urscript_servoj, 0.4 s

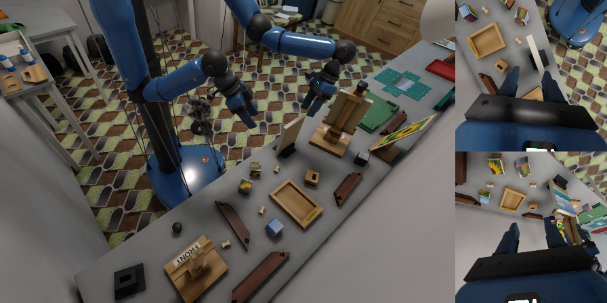R joints -9 -6 133 4 -92 -6, 474 -139 1106, 56 16 -82, -28 96 -1, 52. L joints -7 42 57 21 -105 44, 628 68 1050, -16 -32 -93, -56 81 -18, 48. Torso joints 828. Base. Camera 632 -682 1639, -25 56 -79, 89 45 3
servoj([-0.1556, -0.1102, 2.3265, 0.0671, -1.6036, -0.1064]) # right
rq_move(114) # right
servoj([-0.1289, 0.7328, 0.9884, 0.3618, -1.8325, 0.7749]) # left
rq_move(126) # left
set_torso([0.828])
set_base([0.000, 0.000, 0.0000])

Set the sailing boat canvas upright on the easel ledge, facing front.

servoj([-0.0509, 0.7408, 0.9369, 0.4076, -1.8286, 0.9927]) # left
set_base([0.000, 0.000, 0.0001])
